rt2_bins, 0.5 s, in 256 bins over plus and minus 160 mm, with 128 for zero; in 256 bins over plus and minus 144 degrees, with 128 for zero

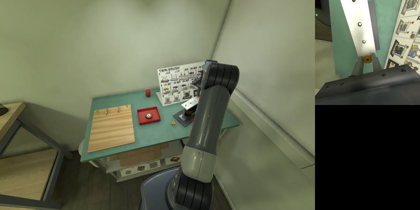R 538 -331 986, 0 0 -100, 91 41 0, 25. Base. Head -16 46. Camera 19 130 1543, 67 -19 -72, -28 -96 0

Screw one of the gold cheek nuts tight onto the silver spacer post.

0 130 128 128 128 128 72 218 128 128 128 128 128
